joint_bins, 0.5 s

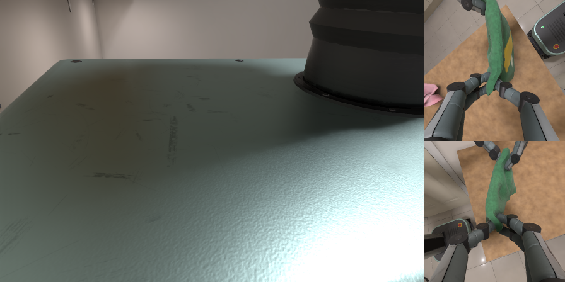R joints 27 -9 98 25 -112 33, 554 -70 209, 16 52 -84, 95 -30 -1, 1, tips 0 -5 144, 12 11 147, -12 14 144. L joints 44 -14 73 10 -110 -25, 620 54 209, 8 -34 -94, -78 57 -27, 1, tips 0 5 145, 12 -12 147, -12 -13 145. Torso joints 748. Base. Camera -43 108 632, 83 -25 -50, -26 -96 5

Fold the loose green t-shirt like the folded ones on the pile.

138 125 98 97 139 113 0 128 128 128 128 128 128 128 128 128 142 124 84 116 158 124 0 128 128 128 128 128 128 128 128 128 128 128 128 128
